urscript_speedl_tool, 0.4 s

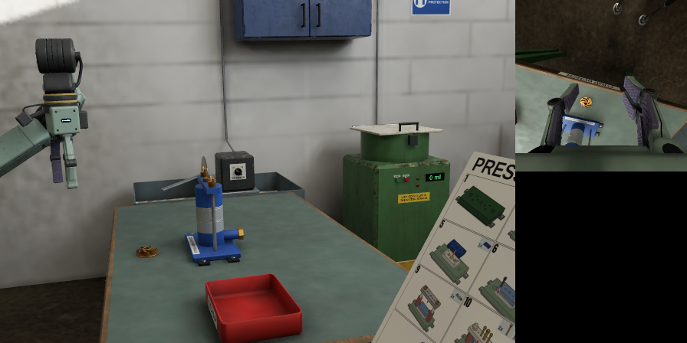R -397 194 1050, 0 100 0, -50 0 87, 73. Base. Camera 370, -1 18 98, 100 3 0

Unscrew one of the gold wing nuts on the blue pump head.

speedl(in_tool([-0.085, 0.037, -0.043, -0.01, 0.00, -0.72]), a=5)
rq_move(179)
set_base([0.000, 0.000, 0.000])
